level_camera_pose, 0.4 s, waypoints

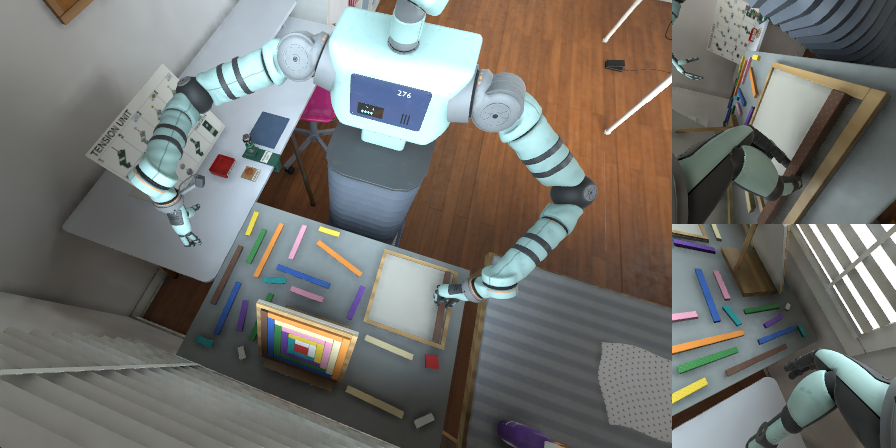R -379 747 332, -1 93 37, 1 37 -93, 81, tips 13 -10 103, 17 89 104, 3 86 105. L 315 912 146, 1 93 -38, 95 -13 -29, 6, tips 13 -27 105, 13 -52 105, 5 -38 52. Base. Camera 940, 0 91 41, 100 0 0
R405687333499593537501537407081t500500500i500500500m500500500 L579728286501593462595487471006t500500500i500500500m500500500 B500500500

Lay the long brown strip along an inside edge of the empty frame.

R405687333499593537501537407061i496500500m502451457 L579728286501593462595487471000t502489497i501510497
